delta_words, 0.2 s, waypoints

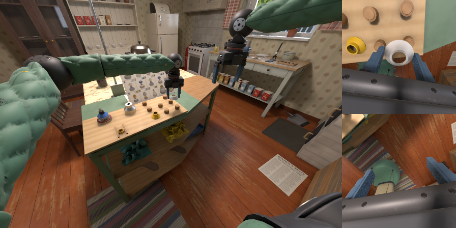R 262 209 534, 0 100 0, 97 0 23, 110. L 16 367 652, 0 100 1, 97 0 22, 59. Camera 1263, 0 62 79, 100 0 0

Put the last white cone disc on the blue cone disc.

R right 0 L left 53 up 12 near 13 tipaway 0 close 6
